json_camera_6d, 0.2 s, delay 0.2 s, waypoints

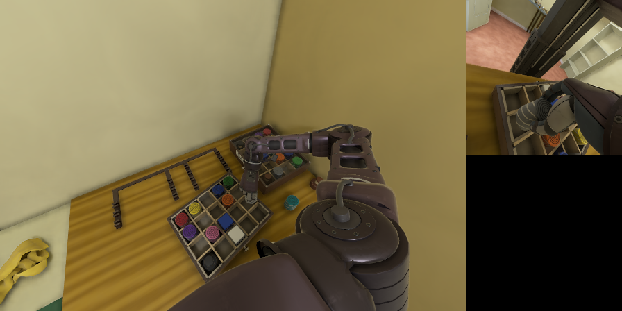R 73 149 625, 0 63 78, -19 76 -62, 38, tips 13 13 105, 20 63 105, 5 63 105, -8 34 54, -18 33 49. Base. Camera 1548, 0 -63 -78
{"arm": {"position": [0.073, 0.149, 0.625], "rotation": [0.982, 0.143, -0.119, -0.186, 0.764, -0.618], "gripper": 0.038, "thumb": [0.013, 0.013, 0.105], "index": [0.020, 0.063, 0.105], "middle": [0.005, 0.063, 0.105], "ring": [-0.008, 0.034, 0.054], "little": [-0.018, 0.033, 0.049]}, "base": [0.000, 0.000, 0.000]}

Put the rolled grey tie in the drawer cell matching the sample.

{"arm": {"position": [0.064, 0.157, 0.632], "rotation": [0.998, 0.037, -0.041, -0.055, 0.777, -0.628], "gripper": 0.035, "thumb": [0.013, 0.015, 0.104], "index": [0.020, 0.063, 0.105], "middle": [0.005, 0.063, 0.105], "ring": [-0.008, 0.034, 0.055], "little": [-0.018, 0.033, 0.049]}, "base": [0.000, 0.000, 0.000]}
